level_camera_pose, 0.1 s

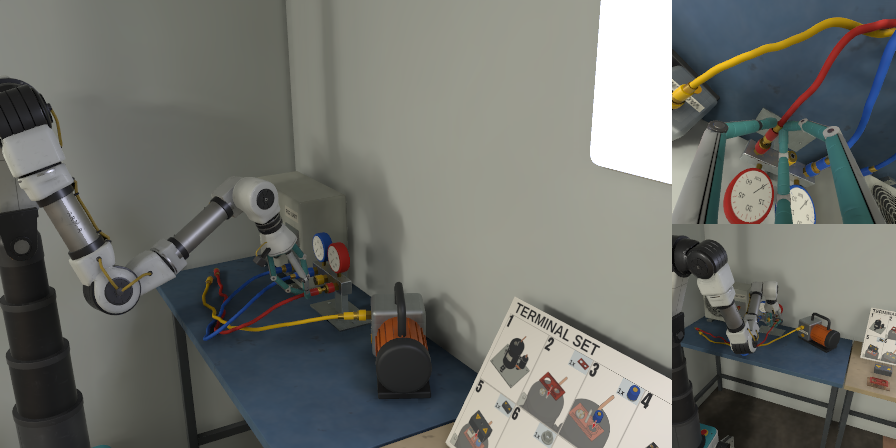R -108 701 1614, 30 92 25, -51 -7 86, 4, tips 0 -18 198, 3 2 199, -4 1 200. Base. Camera 815, -1 31 95, 100 4 0
R473675653530592525449493586004t500500500i500500500m500500500 B500500500

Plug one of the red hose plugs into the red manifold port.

R474675655530592524451493587034t500523492i467481481m533482481
